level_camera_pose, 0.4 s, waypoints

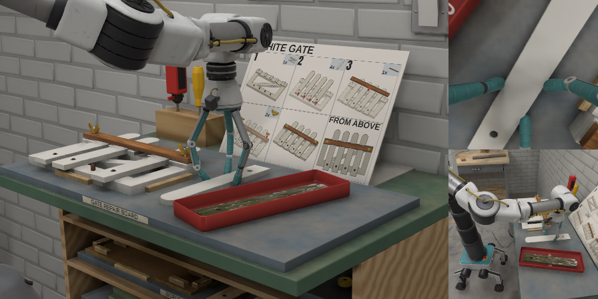R -13 446 1461, 0 100 0, -71 0 70, 54, tips 0 -33 200, 27 19 200, -28 19 199. Base. Camera 478, -1 26 97, 100 3 0
R497611615500600500429500570054t500500500i500500500m500500500 B500500500

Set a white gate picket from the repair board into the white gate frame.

R497608615500600500428500570037t500521495i492481497m509481497
